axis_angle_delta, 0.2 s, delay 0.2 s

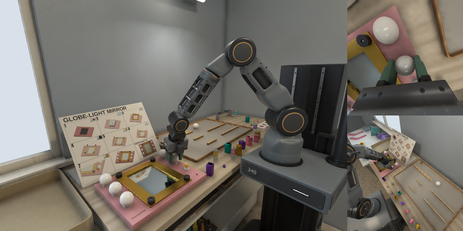R 371 -316 57, -4 -25 -97, -99 15 0, 41. Base. Camera 818 289 450, -58 -77 -25, -80 61 -3

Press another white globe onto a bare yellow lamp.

position: 0.0 -0.1 -1.6; gripper: 3.2
base: 0.0 0.0 0.0
